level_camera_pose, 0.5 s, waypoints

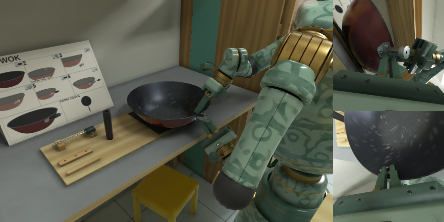R 118 438 765, -53 84 -14, 44 41 79, 9. L 131 463 752, -54 -56 63, 69 -73 -5, 7. Base. Camera 537, 0 50 87, 100 -1 0
R529609441447584486544541579009 L533616438446444563569427495007 B500500500

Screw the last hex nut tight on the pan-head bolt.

R529609441447584486544541579006 L533616438445444563565424489022
